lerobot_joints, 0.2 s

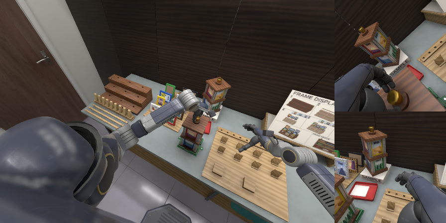R joints 51 60 -95 80 70 -32 38, 584 -117 287, -1 58 -81, 100 2 0, 96, tips 15 -31 112, 21 124 112, 4 125 113, -13 125 109, -29 120 90. L joints 30 43 -60 85 22 -73 27, 585 127 303, 0 -1 -100, -99 13 0, 36, tips 15 -22 124, 24 -73 125, 6 -72 125, -10 -41 66, -21 -39 60. Torso joints 815. Base. Head 30 48. Camera 102 39 874, 57 33 -75, 50 -87 0
{"right_j1.pos": 51.3, "right_j2.pos": 59.9, "right_j3.pos": -95.0, "right_j4.pos": 80.0, "right_j5.pos": 69.6, "right_j6.pos": -31.6, "right_j7.pos": 38.4, "right_grip.pos": 100, "right_thumb_x.pos": 14.9, "right_thumb_y.pos": -31.3, "right_thumb_z.pos": 111.6, "right_index_x.pos": 21.2, "right_index_y.pos": 124.1, "right_index_z.pos": 111.7, "right_middle_x.pos": 3.8, "right_middle_y.pos": 125.3, "right_middle_z.pos": 113.0, "right_ring_x.pos": -12.8, "right_ring_y.pos": 125.2, "right_ring_z.pos": 109.4, "right_little_x.pos": -28.9, "right_little_y.pos": 119.7, "right_little_z.pos": 89.7, "left_j1.pos": 30.2, "left_j2.pos": 43.2, "left_j3.pos": -59.5, "left_j4.pos": 85.5, "left_j5.pos": 22.2, "left_j6.pos": -73.1, "left_j7.pos": 26.5, "left_grip.pos": 37, "left_thumb_x.pos": 15.3, "left_thumb_y.pos": -21.5, "left_thumb_z.pos": 124.1, "left_index_x.pos": 23.5, "left_index_y.pos": -72.7, "left_index_z.pos": 125.1, "left_middle_x.pos": 6.2, "left_middle_y.pos": -72.0, "left_middle_z.pos": 124.9, "left_ring_x.pos": -10.1, "left_ring_y.pos": -40.5, "left_ring_z.pos": 65.5, "left_little_x.pos": -21.2, "left_little_y.pos": -39.3, "left_little_z.pos": 59.6, "t1.pos": 814.7, "forward.pos": 0.0, "left.pos": 0.0, "turn_left.pos": 0.0, "pan.pos": 30.1, "tilt.pos": 48.4}

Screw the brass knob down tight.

{"right_j1.pos": 51.3, "right_j2.pos": 59.9, "right_j3.pos": -95.0, "right_j4.pos": 80.0, "right_j5.pos": 69.7, "right_j6.pos": -31.6, "right_j7.pos": 38.3, "right_grip.pos": 100, "right_thumb_x.pos": 14.9, "right_thumb_y.pos": -31.1, "right_thumb_z.pos": 111.4, "right_index_x.pos": 21.3, "right_index_y.pos": 124.3, "right_index_z.pos": 111.4, "right_middle_x.pos": 3.8, "right_middle_y.pos": 124.8, "right_middle_z.pos": 112.3, "right_ring_x.pos": -12.7, "right_ring_y.pos": 125.2, "right_ring_z.pos": 109.4, "right_little_x.pos": -29.1, "right_little_y.pos": 121.2, "right_little_z.pos": 88.7, "left_j1.pos": 19.5, "left_j2.pos": 43.2, "left_j3.pos": -55.8, "left_j4.pos": 82.8, "left_j5.pos": 5.3, "left_j6.pos": -86.4, "left_j7.pos": 55.4, "left_grip.pos": 37, "left_thumb_x.pos": 15.4, "left_thumb_y.pos": -21.3, "left_thumb_z.pos": 124.1, "left_index_x.pos": 23.5, "left_index_y.pos": -72.7, "left_index_z.pos": 125.1, "left_middle_x.pos": 6.3, "left_middle_y.pos": -71.9, "left_middle_z.pos": 125.0, "left_ring_x.pos": -10.1, "left_ring_y.pos": -40.6, "left_ring_z.pos": 65.5, "left_little_x.pos": -21.6, "left_little_y.pos": -39.4, "left_little_z.pos": 58.9, "t1.pos": 814.8, "forward.pos": 0.0, "left.pos": 0.1, "turn_left.pos": 0.0, "pan.pos": 30.1, "tilt.pos": 48.4}
